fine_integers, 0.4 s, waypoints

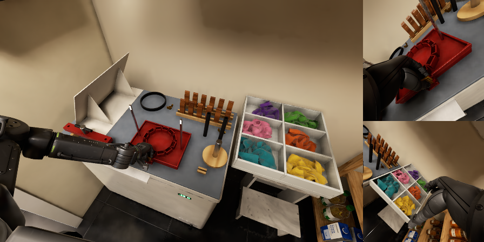R 413 -401 418, 0 0 -100, 100 0 0, 81, tips 13 -10 103, 18 89 104, 3 90 105, -11 90 102, -24 88 86. L 458 226 59, 2 -3 -100, -98 18 -2, 8, tips 12 -29 105, 20 -49 105, 5 -49 105, -9 -36 47, -18 -35 43. Base. Head 11 49. Camera 129 14 726, 65 12 -75, 18 -98 0
41257,-40098,41772,-22198,-22191,1,8060,1254,-1035,10329,1775,8898,10427,331,8962,10528,-1055,8990,10218,-2367,8784,8576,45844,22637,5921,20065,-24112,479,766,1154,-2908,10533,2046,-4923,10527,483,-4945,10522,-883,-3586,4689,-1845,-3537,4271,0,0,0,1842,8521

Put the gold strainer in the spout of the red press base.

41263,-40104,41771,-22199,-22191,-2,8060,1252,-1034,10330,1776,8898,10428,330,8961,10529,-1056,8989,10218,-2368,8783,8577,45845,22616,5922,20062,-24112,479,1625,1210,-2494,10481,2044,-5274,10530,580,-5677,10562,-879,-3452,5347,-1755,-3299,4764,-1,-7,-3,1819,8521
